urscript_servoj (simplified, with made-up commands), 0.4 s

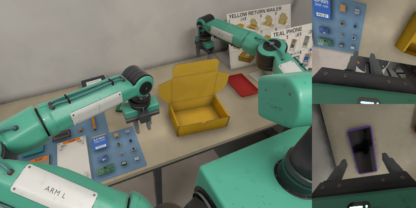R joints 100 16 -113 30 -73 89 -83, 827 -302 63, 1 -9 -100, -100 -9 0, 94. L joints 126 51 -106 128 114 -86 73, 422 200 139, 0 0 -100, -1 -100 0, 31. Torso joints 453. Base. Camera -8 302 687, 67 -24 -70, -37 -93 -3
right: servoj([1.7515, 0.2797, -1.9744, 0.5287, -1.2659, 1.5554, -1.4469])
right: rq_move(37)
left: servoj([2.1922, 0.8874, -1.8532, 2.2314, 1.9930, -1.5066, 1.2685])
left: rq_move(184)
set_torso([0.453])
set_base([0.000, 0.000, 0.0000])

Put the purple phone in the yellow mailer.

right: servoj([1.6957, 0.2895, -1.9749, 0.5496, -1.2808, 1.4927, -1.4318])
left: servoj([2.1925, 0.8877, -1.8532, 2.2323, 1.9930, -1.5065, 1.2689])
set_base([0.000, 0.000, 0.0004])
